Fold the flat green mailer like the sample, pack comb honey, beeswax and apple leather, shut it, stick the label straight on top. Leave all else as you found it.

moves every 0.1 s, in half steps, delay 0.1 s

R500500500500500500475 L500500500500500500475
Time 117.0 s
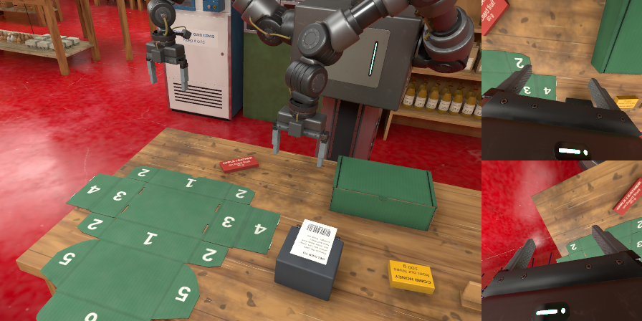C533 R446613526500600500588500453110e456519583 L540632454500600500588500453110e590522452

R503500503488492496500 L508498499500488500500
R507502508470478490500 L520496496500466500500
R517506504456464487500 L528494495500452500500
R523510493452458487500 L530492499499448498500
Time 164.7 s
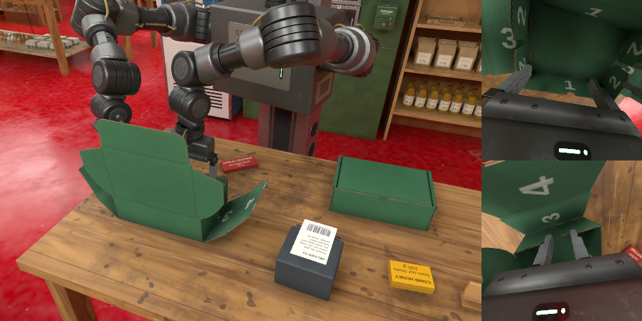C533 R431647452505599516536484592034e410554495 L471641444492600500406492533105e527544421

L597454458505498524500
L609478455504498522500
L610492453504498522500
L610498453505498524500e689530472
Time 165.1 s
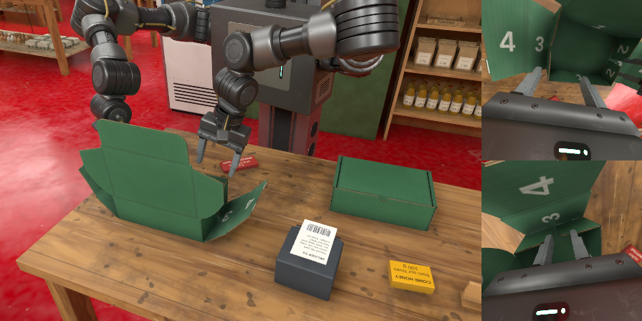C533 R431647452505599516536483592034e410553495 L490629437475597503408475532075e558538410

L613498454505498524500e700542489
L613496454502498523500e703554509
L611502455502498523500e702570529
L602524458503498525500e685588546
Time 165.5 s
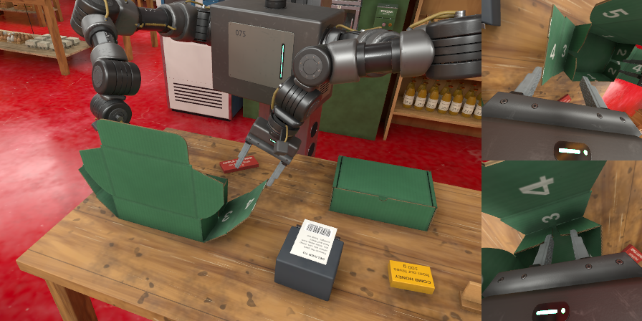C533 R431647452505599516536483592033e410554495 L513628429459591504414459530075e597546407

L586552467505498524500e658596554
L550590480503498518500
L507606495502498516500
L460584501505498524500
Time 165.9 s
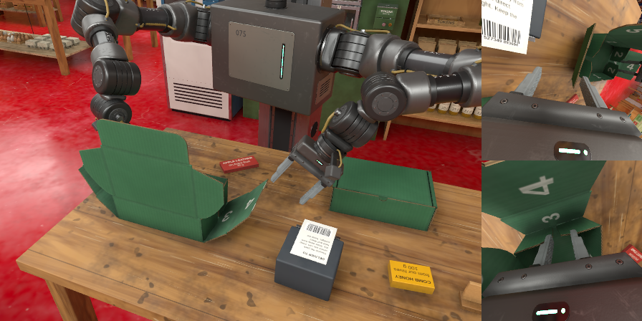C533 R431647452505599516537484592034e410554495 L531637423444583506421445528075e629564416

L426542499507496534500
L396506498507496534500
L376490506506498526500e415516452
L366486514501496514500
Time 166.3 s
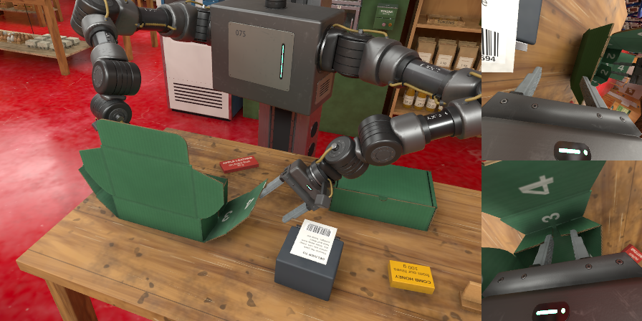C533 R431647452505599516537484592034e410554495 L519647423429570507433430524075e626576413

L375490521498494505500
L390496526495492504500
L405500526494492502500
L423498523494492502500e402496480
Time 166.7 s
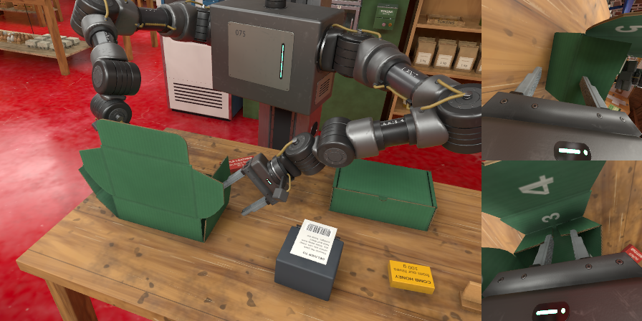C533 R431647452505599516537484592033e410553495 L495645428424565504437426523075e603577403

L435496521492494497500
L456510515485496472500
L477524507473496442485
L490530497464496424500e253344555
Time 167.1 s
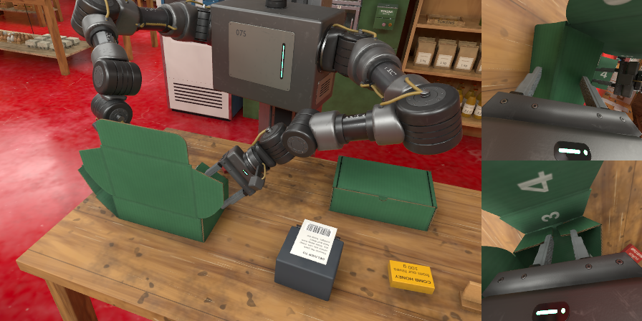C533 R432647452505599516537484592034e410554495 L484645432428569497432431524075e581572400

L497530493460494419477
L504536488464496424500
L506540489471496432488
L506550489484498455500
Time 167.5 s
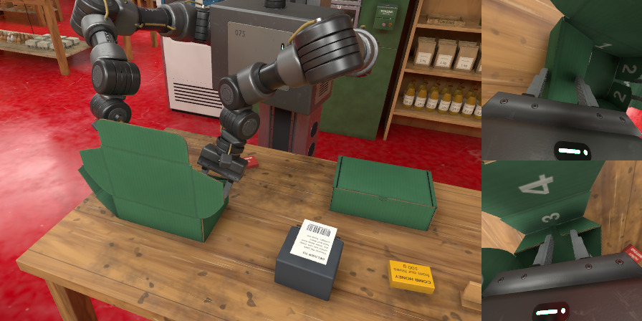C533 R431647452505599515536484592033e410554495 L483650433470592475408479534052e536548414

L507552491495498481493
L511548489
L507542491500500500493
L503526492
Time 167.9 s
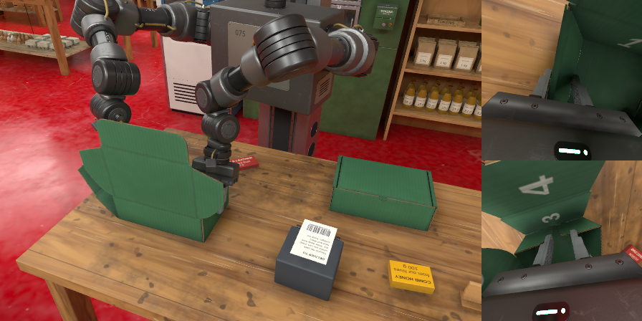C533 R431647452505599516537484592034e410554495 L484659432488594468406500533040e522552421

L502510495e495500504
L506502493
L510498492499500498486
L513498490
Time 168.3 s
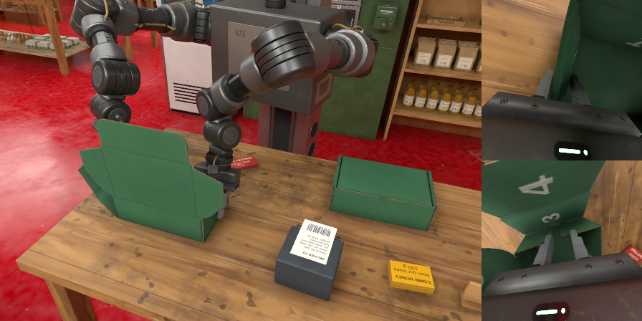C533 R431647452505599516537484592034e410553495 L485662431488594468406499534034e522554421

L513498490501500497490
L510498492501500497490
L506498493499500496490
L502500495499500496500
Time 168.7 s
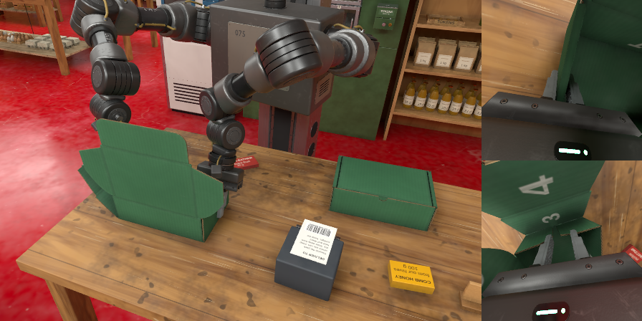C533 R431647452505599516537483592033e410553495 L487661431487594468406498534016e524553420

L499500496499500498497
hold
L499502496
hold
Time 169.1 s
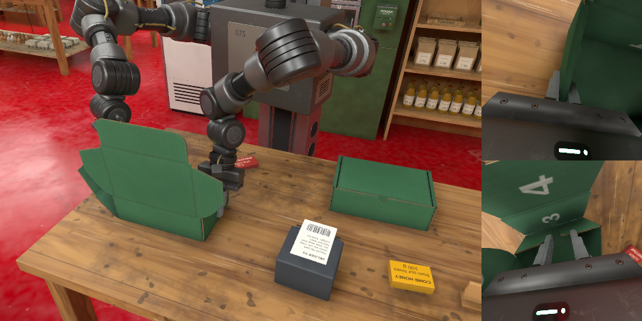C533 R431647452505599516537484592033e410553495 L487661431488594468406500534010e524553420

hold
L499516496
L499530496
L499538496
L499544496502500499503e498544490
L500540494e497542493
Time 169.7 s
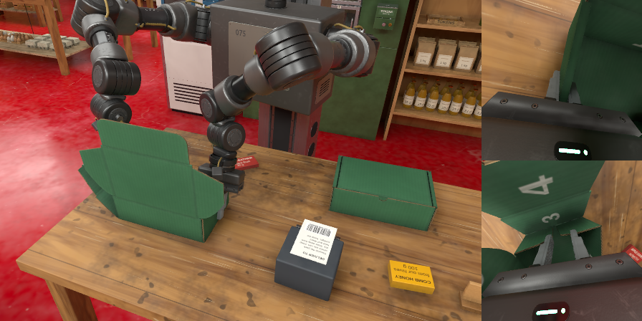C533 R431647452505599515537484592034e410554494 L487663431489594468406500533010e524555420

L499538492e494536496
hold
R496516495
R494474496499496498500
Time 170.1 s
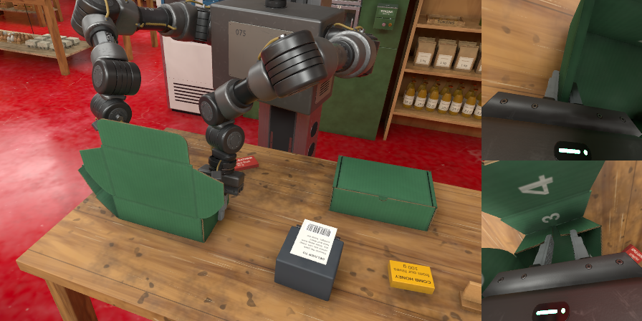C533 R431647452505599515537484592033e410554494 L487664431490596473406499534013e526557417

R488426496495488498540e493438531 L499528487
R463398499478460493539e464414572 L499516487
R435402508461432489500 L498502488486500503496
R407436519452416487500 L496496489
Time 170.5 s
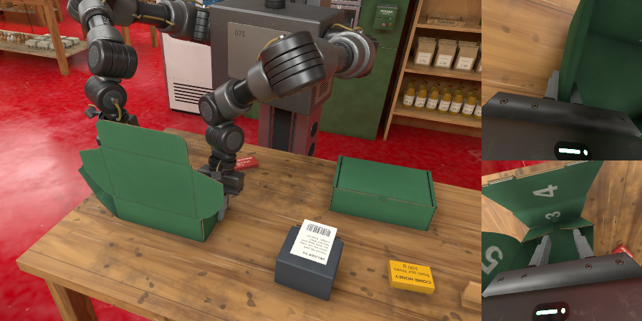C533 R428635452505599510525489596051e407544501 L488664431490596473406499534013e526557417

R387466525449412485500 L495494491
R381486529450410487500
R386496532450412487500
R400522530450412487500 L502500499498500501497
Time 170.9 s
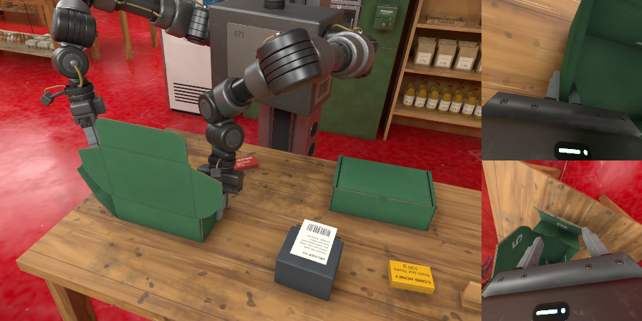C533 R407626457518597482467523592075e388541529 L487663430489594469406500534010e525556418

R421554529450412487500e450586571 L500500500
R458590519455422490500e464600533
R498608505461436489500
R539584491467464481500
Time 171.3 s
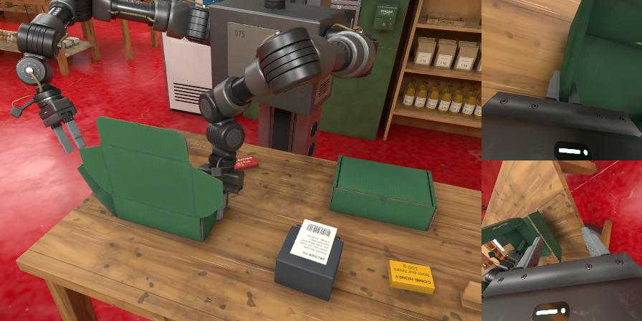C533 R391635463541585468428552546075e378556545 L487662430489594468406500534009e525556419

R567540478474490472500
R584504474482502470500
R593490468489504477500
R602492465493504488500
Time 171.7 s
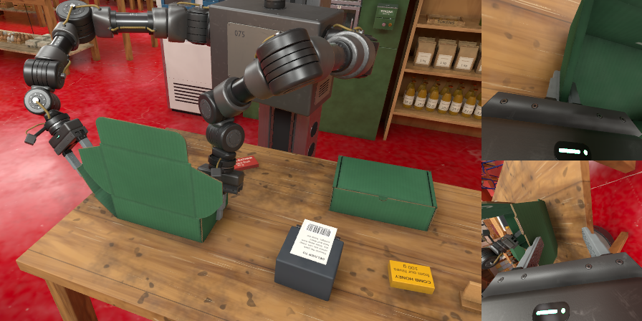C533 R402646459559571461432570524075e376571546 L487663430489594468406500534009e525556419

R604500464494506496500
R598502466494508500500e505512479
R589500470493508503500
R574496475493508503500
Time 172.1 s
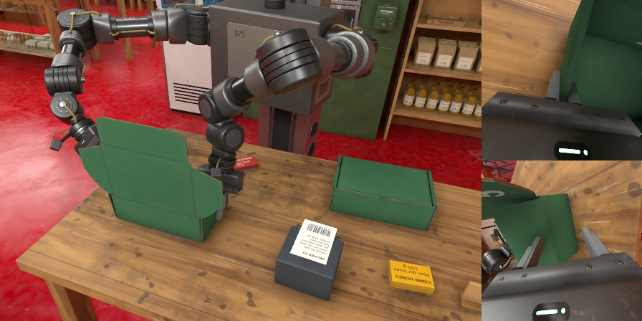C533 R422646452561565455437574523075e376575544 L487663430489594469406500534009e525556419

R560494479494506507500
R540508487504506533500
R519520495516506563485
R506526500520504580500
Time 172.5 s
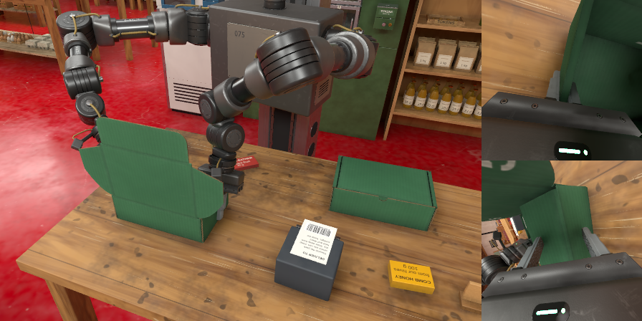C533 R434645448553569451432569525075e378574538 L487663430489594468406500534009e525556419

R498530501521504586477e579410362
R492536501520502580500e602426353
R494542500521500569493
R490548502515500544500
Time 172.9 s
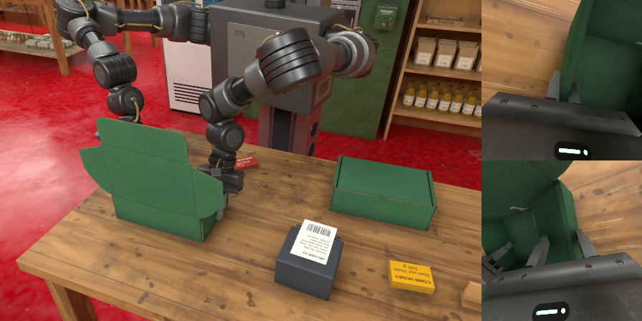C533 R435651448506592461408520533052e391558513 L487663430489594469406500534009e525556419

R489550504507500519492
R485548506
R489540504502500499493
R493522503
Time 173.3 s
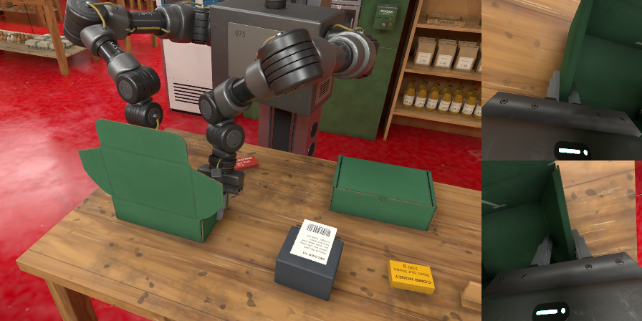C533 R433660448488594467406500534039e400560502 L487663430489594469406500534009e525556418

R498508501
R494500502
R489498504501500502490
R483496505501500502487
